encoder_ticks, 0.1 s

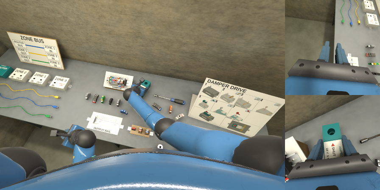R joints -35 25 50 -52 -63 -93, 621 -33 59, 64 -41 -65, -54 -84 0, 56. L joints 0 -39 139 -47 -82 -111, 260 376 204, 26 72 -64, 94 -34 0, 22. Torso joints 833. Base. Camera 96 -3 881, 49 -2 -87, -4 -100 0
1655,2332,2615,1456,1333,993,56,2048,1610,3625,1517,1117,789,22,833,0,0,2048

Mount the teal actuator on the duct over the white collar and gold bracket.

1655,2333,2612,1455,1334,994,46,2048,1610,3625,1517,1117,789,22,832,0,0,2048
